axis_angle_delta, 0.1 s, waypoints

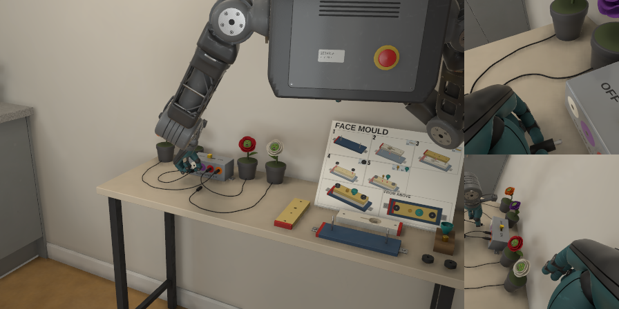R 392 -1 384, 0 0 -100, 81 59 0, 96, tips 15 -12 123, 21 106 124, 4 106 125, -13 107 122. L 536 440 37, 19 -42 -89, -33 -88 35, 2, tips 18 -34 106, 19 -57 108, 7 -45 64, -10 -43 57. Camera -984 141 661, 94 10 -33, 11 -99 2

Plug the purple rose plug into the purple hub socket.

right position: 0.0 0.0 0.0; rotation: 0.09 0.14 -0.99 0.2
left position: 0.1 -0.4 -0.5; rotation: 0.87 -0.41 0.27 1.0; gripper: 0.0; thumb: 0.0 -0.2 -0.1; index: 0.0 0.4 -0.1; middle: 0.0 0.0 0.1; ring: 0.0 0.0 0.0
